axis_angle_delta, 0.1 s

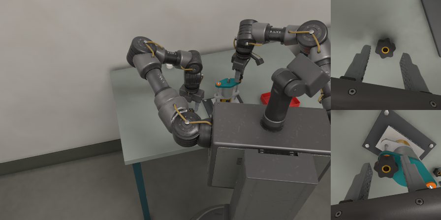R 529 49 196, 0 0 -100, -92 40 0, 46. L 450 265 48, 0 0 -100, -37 -93 0, 48. Base. Camera -578 223 1172, 66 11 -74, 12 -99 -4

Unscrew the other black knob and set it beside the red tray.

right position: 0.0 0.0 0.0; rotation: 0.00 0.00 -1.00 30.3
left position: 0.0 0.0 0.0
